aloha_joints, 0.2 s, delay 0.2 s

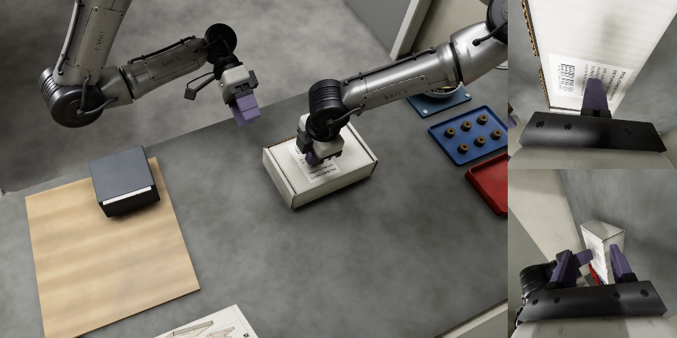R joints 4 40 -97 132 -62 -95 0, 179 -122 119, 88 1 -47, -47 0 -88, 53. L joints 79 4 -127 108 64 -59 26, 314 -22 83, 0 0 -100, 100 1 0, 0. Torso joints 469. Base. Camera 715 -378 866, -46 24 -85, 43 90 2
[1.375, 0.073, -2.222, 1.891, 1.122, -1.028, 0.447, 0.00, 0.070, 0.691, -1.696, 2.307, -1.088, -1.663, 0.006, 0.57, 0.469, 0.000, 0.000, 0.000]

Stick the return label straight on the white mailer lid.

[1.346, 0.067, -2.236, 1.882, 1.092, -1.026, 0.464, 0.01, 0.068, 0.722, -1.701, 2.321, -1.096, -1.657, 0.022, 0.99, 0.468, 0.000, 0.000, 0.000]
